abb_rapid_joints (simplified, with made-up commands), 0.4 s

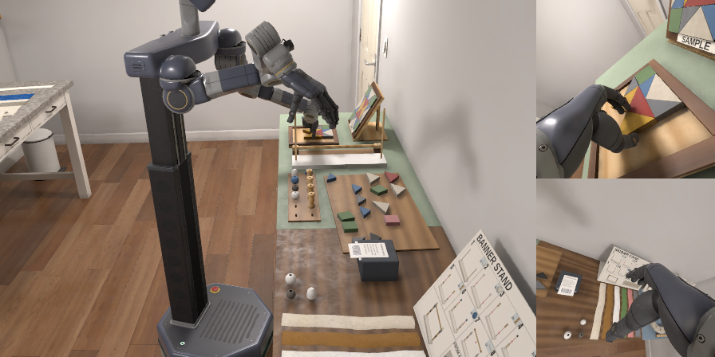R joints -8 107 63 75 -64 -101 -55, 545 -403 537, 3 0 -100, 100 -9 3, 96, tips 15 -12 123, 21 106 124, 4 106 125, -13 107 122, -28 104 102. L joints 89 54 -99 55 8 -67 106, 297 701 38, -6 20 -98, 27 -94 -21, 45, tips 16 -16 124, 24 -76 125, 6 -77 125, -10 -41 59, -22 -39 55. Torso joints 758. Base. Camera 823 -1611 1009, -28 84 -46, 95 30 -4
T_ROB_R: MoveAbsJ [-8.1,106.7,63.1,74.7,-64.2,-100.7,-55.3], v10, fine, tool0;
T_ROB_R: g_MoveTo 96.0;
T_ROB_R: Set_thumb [15.0,-12.1,123.1];
T_ROB_R: Set_index [21.1,105.7,124.2];
T_ROB_R: Set_middle [4.0,106.3,125.3];
T_ROB_R: Set_ring [-12.5,106.7,121.6];
T_ROB_R: Set_little [-28.1,104.4,102.2];
T_ROB_L: MoveAbsJ [88.9,53.5,-99.2,55.5,8.2,-67.4,106.0], v10, fine, tool0;
T_ROB_L: g_MoveTo 45.0;
T_ROB_L: Set_thumb [15.6,-16.5,124.5];
T_ROB_L: Set_index [23.7,-76.3,125.4];
T_ROB_L: Set_middle [6.3,-76.6,125.2];
T_ROB_L: Set_ring [-9.8,-40.8,59.1];
T_ROB_L: Set_little [-22.0,-39.3,54.6];
Set_torso [758.5];
Set_base [0.0,0.0,0.0];

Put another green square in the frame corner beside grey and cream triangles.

T_ROB_R: Set_thumb [14.9,-12.0,123.1];
T_ROB_L: MoveAbsJ [89.0,53.7,-99.1,55.7,8.3,-67.6,105.8], v10, fine, tool0;
T_ROB_L: g_MoveTo 50.2;
T_ROB_L: Set_thumb [15.5,-12.4,124.5];
T_ROB_L: Set_index [23.7,-80.5,125.4];
T_ROB_L: Set_middle [6.3,-80.6,125.2];
T_ROB_L: Set_ring [-9.8,-41.8,64.1];
T_ROB_L: Set_little [-21.0,-39.3,57.4];
Set_base [0.0,0.1,0.0];
